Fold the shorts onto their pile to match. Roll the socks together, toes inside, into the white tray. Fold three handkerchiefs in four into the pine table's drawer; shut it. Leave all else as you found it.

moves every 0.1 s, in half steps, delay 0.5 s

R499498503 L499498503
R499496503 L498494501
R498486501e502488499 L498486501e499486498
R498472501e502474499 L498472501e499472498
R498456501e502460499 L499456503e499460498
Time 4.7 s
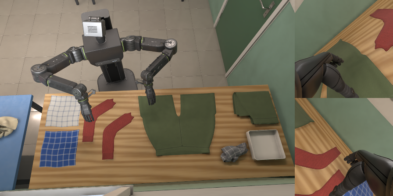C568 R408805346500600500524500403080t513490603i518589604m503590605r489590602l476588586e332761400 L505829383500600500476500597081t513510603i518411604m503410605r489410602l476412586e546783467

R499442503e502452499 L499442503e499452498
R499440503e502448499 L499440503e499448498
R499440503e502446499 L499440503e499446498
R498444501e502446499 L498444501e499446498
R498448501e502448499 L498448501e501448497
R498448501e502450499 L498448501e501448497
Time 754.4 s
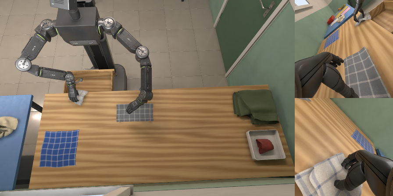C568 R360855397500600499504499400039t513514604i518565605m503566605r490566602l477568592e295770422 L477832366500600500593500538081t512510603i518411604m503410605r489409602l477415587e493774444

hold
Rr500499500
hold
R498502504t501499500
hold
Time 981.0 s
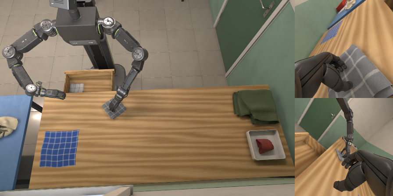C568 R341825388535594500594465500044t513511605i518568606m503568605r489568602l477569592e269773447 L436855377499600498574502567035t512484605i518437605m504436605r489436602l477434592e491768440

L472504512498476501500
L471504511498476501500
L471504511498476501500
L471502511498476501500
L471502513497474502500
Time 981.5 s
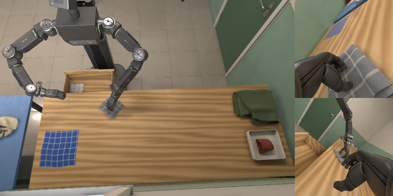C568 R341825388535594500594465500044t513511605i518568606m503568605r489568602l477569592e269773447 L430855379499600498560502580035t512485604i518437605m504436605r489436602l477434592e491772442

L471502513497474502500
L469502514499472503500
L469502514499470503500
L468502517498468501500
L471502518498466501500
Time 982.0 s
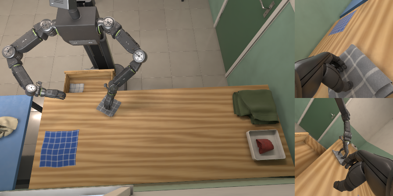C568 R341825388535594500594465500044t513511605i518568606m503568605r489568602l477569592e269773447 L425855381499600498547502588035t513485604i518437605m504436605r489436602l477434592e490778443

L469502519498466501500t502500501e473526486
L472502520500466500500t501501501e470526486
L469502522500472500500e470524486
L469504526500478500500
L467504530498480501500t501502500
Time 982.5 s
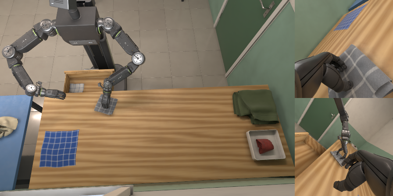C568 R341825388535594500594465500044t513511605i518568606m503568605r489568602l477569592e269773447 L418855384499600497525503597034t514484604i518437605m504436605r489436602l477434592e486786443

L469504533498482501500t501503500
L473504536500482500500
L478504537500482500500
L484504538t502505501
L489504540500492500500
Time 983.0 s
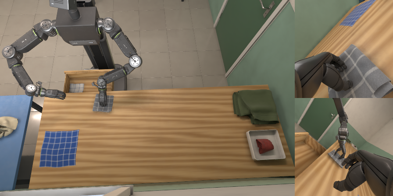C568 R341825388535594500594465500044t513511605i518568606m503568605r489568602l477569592e269773447 L412855387500600497507503600033t513483605i518437605m504436605r489436602l477434592e482790441

L493504542500496500500t501506501
L495504541e499506503
L497504537498498501500t500506500e500494496
L497504530500498500500t500507500e497486488
L499504522500498500500e495486489
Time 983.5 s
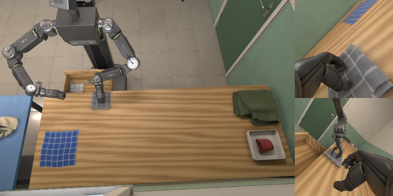C568 R341825388535594500594465500044t513511605i518568606m503568605r489568602l477569592e269773447 L407855395500600497495503600033t513482604i518437605m504436605r489436602l477434592e478795440

hold
hold
Lt500505501
hold
hold
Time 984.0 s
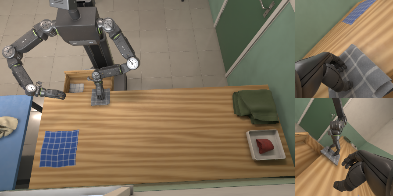C568 R341825388535594500594465500044t513511605i518568606m503568605r489568602l477569592e269773447 L406855401500600497493503600035t513485604i518437605m504436605r489436602l477434592e477794439

L501504506e500496496
L502504511t499504500i500499500e498490492
L502500511500502500500e500488493
L502496511500504500500e502490496
L501484506500506500500t499504500e507486496
L501472506500508500500t500505500i500498500m500498500r500498500l500498500
L501464509498514501500t500501500
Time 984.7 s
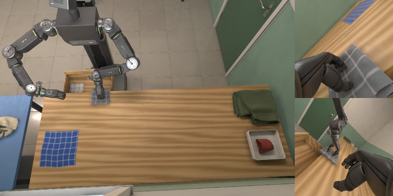C568 R341825388535594500594465500044t513511605i518568606m503568605r489568602l477569592e269773447 L406855402500600497493503600036t513485605i518437605m504436605r489436602l477434592e477793439

L501464513494520501500i500496500m500496500r500496500l500496500
L501468525491524501500
L501472537488526500500t500501500i500496500m500496500r500496500l500496500
L501478547485526502500t500502500i500496500m500496500r500496500l500497500
L500486554480524503500i499498500m500498500r500498500
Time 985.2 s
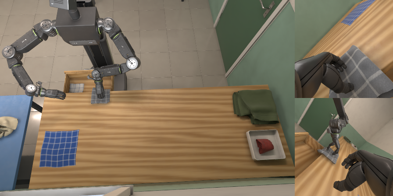C568 R341825388535594500594465500044t513511605i518568606m503568605r489568602l477569592e269773447 L406853403500600498496502600041t512489605i518436605m504436605r489436602l477434592e478790438

L502498564475520506500t500503500i499496500m500496500r500496500l500497500e524518535
L501508574469518507500i500498500m500498500r500498500e521532541
L502516579466516509500t500504500i500496500m500495500r500496500l500497499e522548559
L501520577466514509500i500498500m500498500e524562577
L503524562466510509500t500504500i500496500m500496500r500496500l500496499e523562582
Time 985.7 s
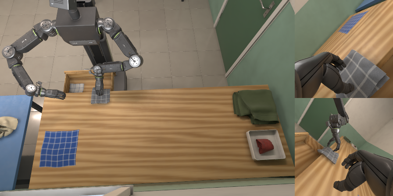C568 R341825388535594500594465500044t513511605i518568606m503568605r489568602l477569592e269773447 L406847408499600491512509599047t512491605i518431605m504431605r489430602l477428592e483787440

L503526543468506508500m500498500l500498499e515556578
L503528520468498508500t500503500i500497500m500497500r500497500l500498499e502554564
L500532500468490508500t500503500i500498500m500498500l500498499e486556553
L498534485469482507500m500498500e475558546
L495534477469480507500i500498500m500498500r500498500e467558542
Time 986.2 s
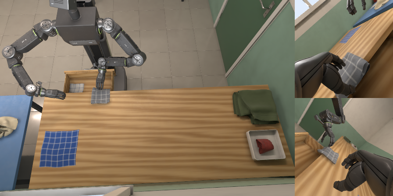C568 R341825388535594500594465500044t513511605i518568606m503568605r489568602l477569592e269773447 L406848422492595471524531592056t512495605i518426605m503426605r489426602l477425591e488794451

L496530479474482507500l500499500e467550534
L497524480477486505500i500499500e472540527
L500514488
hold
L500502500498498501500
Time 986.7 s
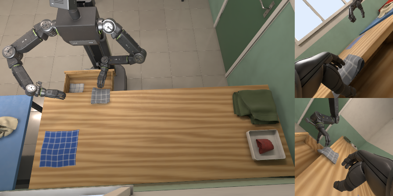C568 R341825388535594500594465500044t513511605i518568606m503568605r489568602l477569592e269773447 L405853425488585449520552583064t512499605i518423605m503423605r489422603l477421590e488806464

hold
hold
hold
hold
L503504493496498500500t500501500
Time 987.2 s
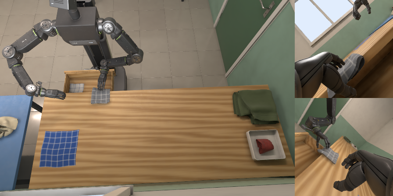C568 R341825388535594500594465500044t513511605i518568606m503568605r489568602l477569592e269773447 L405858421491577436511564576066t512500605i518421605m503421605r489421603l477420590e483814469

L503508486494496501500i500499500m500499500r500499500l500499500e491510508
L504514479491492501500e487516513
L504514476489490502500t500501500e483520515
L505514474488490500500e481520512
L505510474488492500500e483516511
L504504469491494501500e485512507
